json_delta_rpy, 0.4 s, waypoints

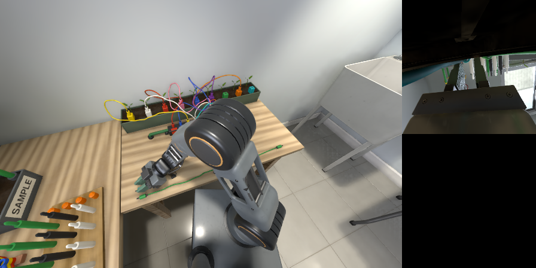R 172 418 31, -46 74 -49, -85 -53 0, 23. Base. Head 1 53. Camera 14 168 603, 60 1 -80, 2 -100 0

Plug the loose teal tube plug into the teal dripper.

{"arm": {"position": {"x": -0.8, "y": 0.6, "z": -10.0}, "rotation": {"roll": 0.0, "pitch": 0.0, "yaw": -0.3}}}
